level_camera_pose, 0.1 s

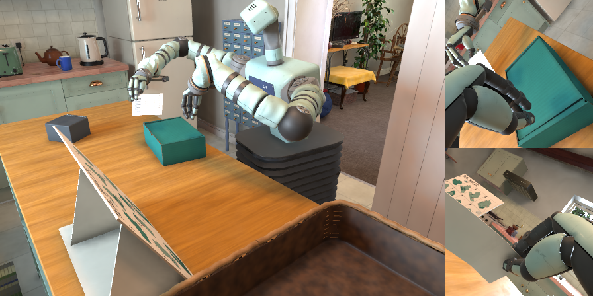R -315 333 1172, -4 74 -67, -24 -66 -71, 0, tips 13 33 104, 17 42 105, 4 41 105. L -106 355 1037, -10 100 2, 59 7 -80, 3, tips 13 -32 104, 18 -47 105, 3 -47 106. Base. Camera 522, -1 41 91, 100 1 0
R421583543496574433476434429000t500500500i500500500m500500500 L473589509490600502559507420003t500500500i500500500m500500500 B500500500

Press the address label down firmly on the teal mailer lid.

R427583539508570429485430430000t499512496i499492496m500497499 L473589509490600502559507420002
